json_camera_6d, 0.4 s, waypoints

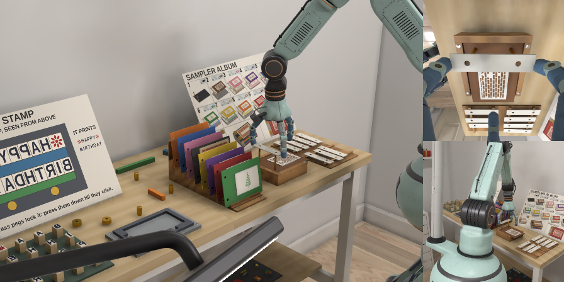R 193 8 1897, 6 90 43, -24 -41 88, 116, tips 0 -69 147, 57 34 146, -54 31 147. Base. Camera 821, 1 -93 -38
{"arm": {"position": [0.193, 0.008, 1.897], "rotation": [-0.969, 0.153, -0.192, -0.239, -0.408, 0.881], "gripper": 0.116, "thumb": [0.000, -0.069, 0.147], "index": [0.057, 0.034, 0.146], "middle": [-0.054, 0.031, 0.147]}, "base": [0.000, 0.000, 0.000]}

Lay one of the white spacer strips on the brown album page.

{"arm": {"position": [0.193, 0.015, 1.899], "rotation": [-0.970, 0.151, -0.193, -0.238, -0.402, 0.884], "gripper": 0.112, "thumb": [0.000, -0.065, 0.147], "index": [0.054, 0.030, 0.147], "middle": [-0.054, 0.031, 0.147]}, "base": [0.000, 0.001, -0.001]}
